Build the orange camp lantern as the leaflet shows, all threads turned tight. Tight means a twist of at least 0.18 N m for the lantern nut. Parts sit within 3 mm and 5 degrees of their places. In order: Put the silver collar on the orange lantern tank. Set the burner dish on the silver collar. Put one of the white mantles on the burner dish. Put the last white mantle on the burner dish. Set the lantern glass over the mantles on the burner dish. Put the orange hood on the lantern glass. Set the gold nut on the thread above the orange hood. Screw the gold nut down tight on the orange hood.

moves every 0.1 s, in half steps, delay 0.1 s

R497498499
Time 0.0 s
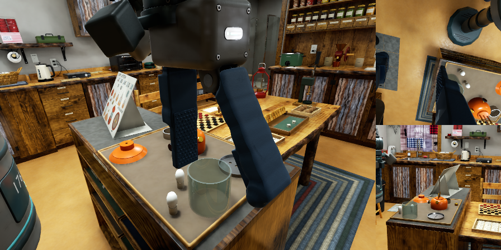C522 R500534299500600500439500579090e438396305

R497502499
R497514502e503518501
R497530502e500534500
R496542500e503546501
R497550499e509548499
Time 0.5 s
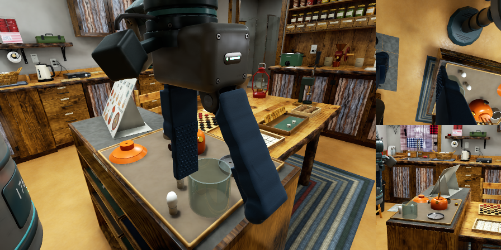C522 R500539299499600500439500579090e438400305

R497546499e507546500
R497540499e503544501
R496538500e500542500
R497538502e501542502
R498538501e503542501
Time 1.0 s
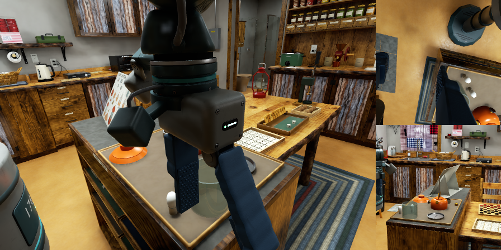C522 R500552299499600500439500579090e439412305

R498534501e500540500
R496526500e494536501
R496510500e494522501
hold
hold
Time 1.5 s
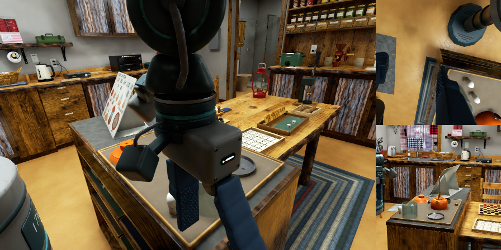C522 R500559299499600500439500579090e438421305

hold
hold
R494502525
R491504555
R484506586
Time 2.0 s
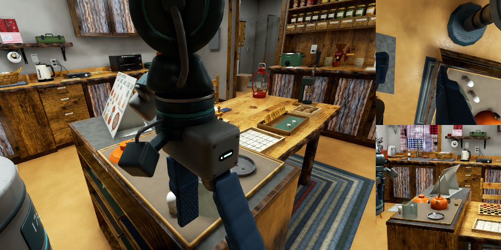C522 R499559303499600500439499579090e438421306

R475506606
R468502617
R466496618
R462494619
R459492618
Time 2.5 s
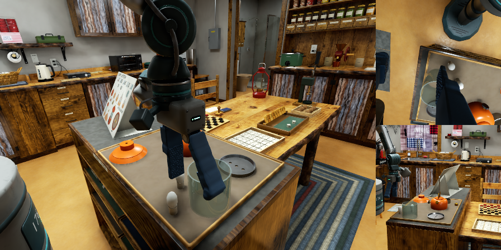C522 R493560332500600499439501579090e435420319

R462488619
R465486619502502499500
R467484620499512498500
R467484620498526497500
R472486620496540493500
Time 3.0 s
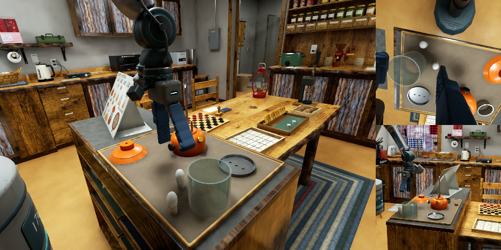C522 R484557364501600497444503583090e429420334

R478486618492552491500
R485488619491558489500
R490492618492560486500
R497496619494560483500
R503500617496560481500
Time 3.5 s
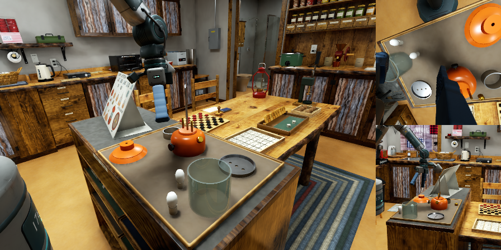C522 R480555397507599486493515599090e426425352

R509510616495560480500
R514518616495558480500
R519528612498558478500
R520538607499558475500
R520552600498556473500
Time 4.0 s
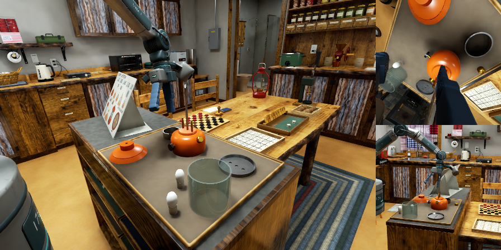C522 R484560429515595474549516586090e429444376

R520562595500554472500
R517570586501548474500
R512572574501540478500
R505564555502524485500
R502548534502512492500
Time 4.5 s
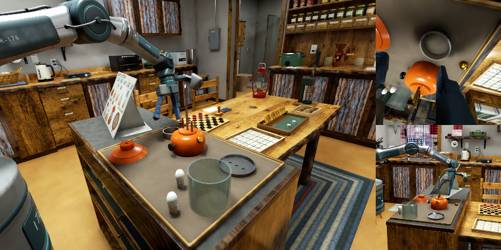C522 R488578453521591463583503555090e432481397

R501524513
R501508502502500499500
hold
hold
hold
hold
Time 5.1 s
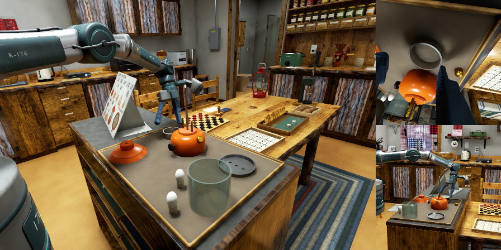C522 R488584457522590463585501553090e431495400

R499496494
R497494490
hold
R499494494
R500496496
hold
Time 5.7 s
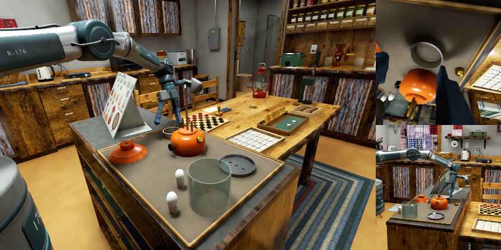C522 R488583456522591464585501553090e431493399

R500498496
R506508499
R512522500500498500500
R509536499
R502540496
R500536496
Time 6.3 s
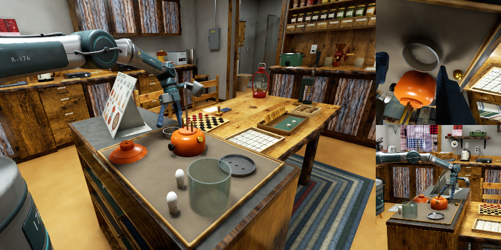C522 R490588457522590463585501553090e432501400

R499526494502500499494
R495514491
R492500491
hold
hold
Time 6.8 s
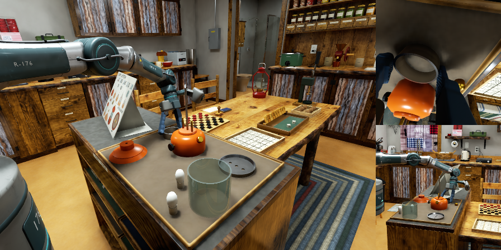C522 R489595456522591464585501553084e432503400

hold
R498496497500500500491
hold
hold
R499496494
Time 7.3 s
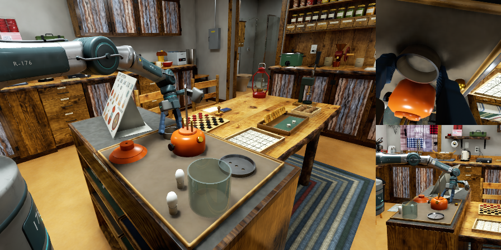C522 R489595456522590464585501553080e432503400

R499484494
R499464494
R500450496
R497448495
R497460495
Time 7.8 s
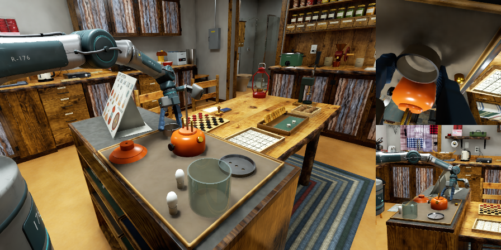C522 R489589456522591464585500553080e432498400

R498480497
R500494496
hold
hold
R511476487
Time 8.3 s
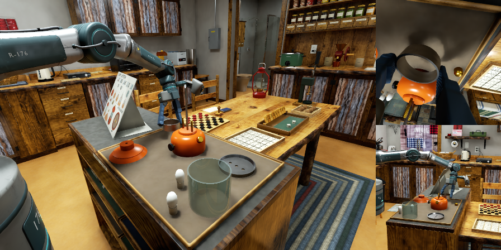C522 R489584456522590464585501553080e432495399

R525452476
R541422471
R551402472
R554390474
R553386475
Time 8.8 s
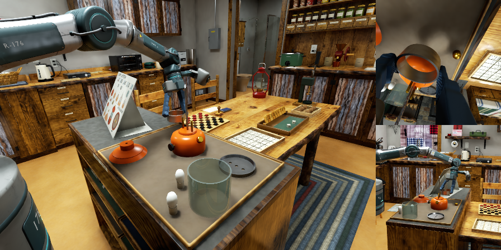C522 R497569452522591464585501553080e435485396

R546384472
R541382468
R534382463
R528382457
R517384450
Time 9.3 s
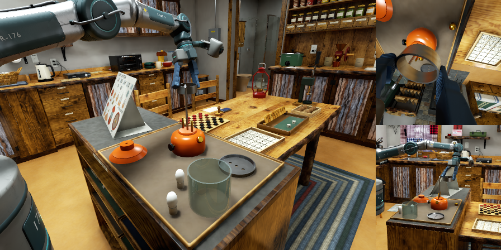C522 R510538446522591464585501553080e441479390

R506390440
R490412433
R479444431
R475498443
R479546457
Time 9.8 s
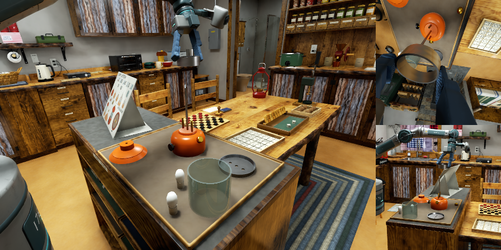C522 R511514431523591464584500553080e437454378

R487566478
R494556490
R497532495
hold
hold
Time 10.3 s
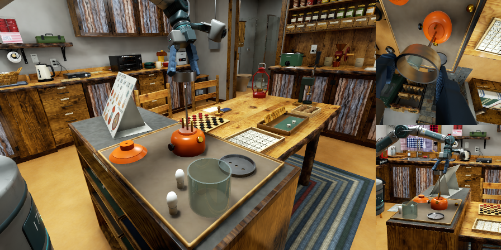C522 R508527425522590463585501553080e435448375

hold
R499506498
R498518501
R497542499
R499564498
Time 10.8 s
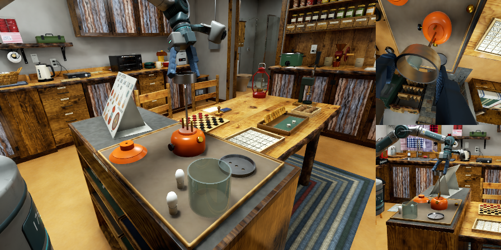C522 R508529425522591464585501553080e436449375

R501586497
R500598496
R500602496
R498600497
R499594498
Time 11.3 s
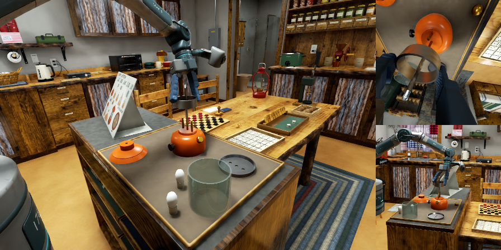C522 R508552425522590463585501553080e439456379

R498586497
R498562497
R498538497
R499522498
R501516497
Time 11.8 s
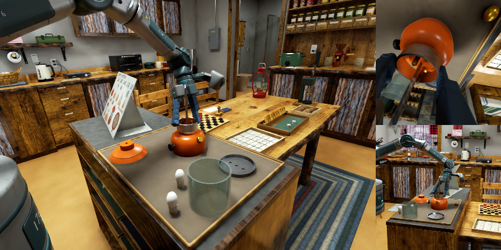C522 R507573425522590464585501553080e442466383

R501508497
hold
hold
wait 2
R499498498
hold
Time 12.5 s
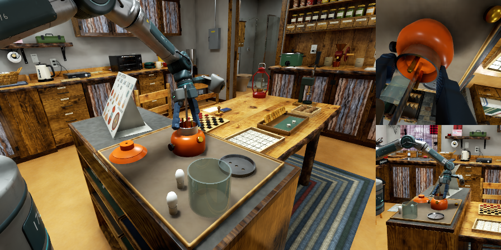C522 R508576425522591464585501553080e442467384

R499496498
hold
hold
hold
R498498497500500500510
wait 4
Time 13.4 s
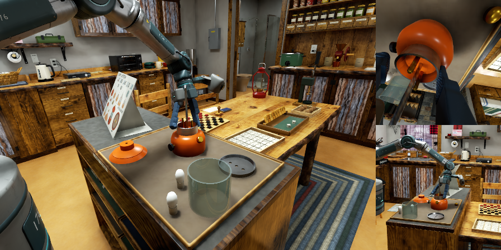C522 R507576426522591464585501553090e442468384

hold
R500490500
R501480502
R499458505
R493436509
R493412511
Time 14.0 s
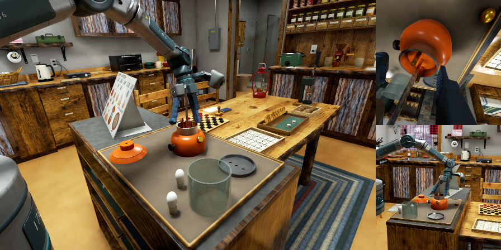C522 R507570427522590464585501553090e441466384

R495394510
R502388503
R515390491
R534412470
R554444451
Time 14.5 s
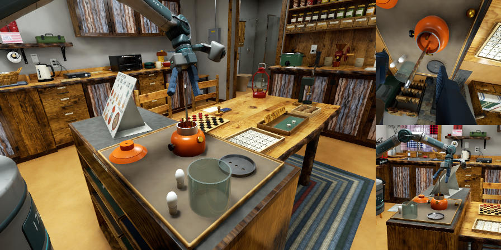C522 R509542428522591464585500553090e438456379

R569484435498502497500
R576518429498502492500
R575544427498504489483
R571558427497504488500
R565568433496504486500
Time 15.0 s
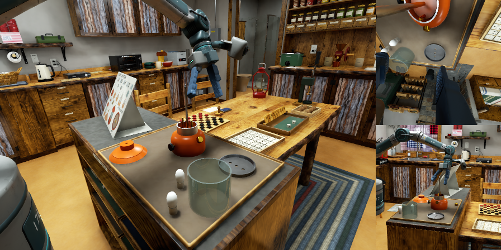C522 R528545411526589462586497551090e446455372

R559576439496506486500
R555584444496506486500
R549590450497504483500
R541594456498504485500
R532596464497504488500
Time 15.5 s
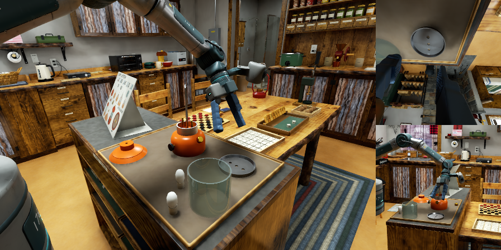C522 R543567395535584458587487547073e455464369

R522586475498502489500
R511564487
R501536495500500496500
R499514498
hold
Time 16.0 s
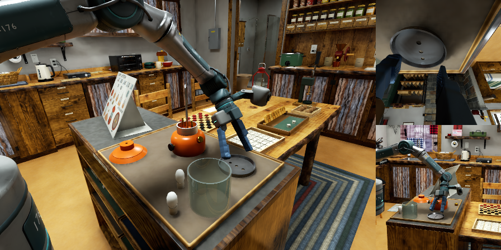C522 R548585390539581456587483546073e461477370

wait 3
R497496499
hold
hold
R497498499
hold
hold
R497514499
R497530499
